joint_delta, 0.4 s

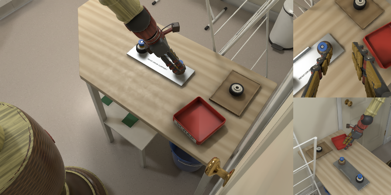R joints 8 40 4 106 -79 13 -80, 723 -156 160, 42 -28 -86, -54 -84 1, 49. Torso joints 263. Camera 185 -571 926, 37 42 -83, 71 -70 -3

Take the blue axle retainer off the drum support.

R496599384450962551034500
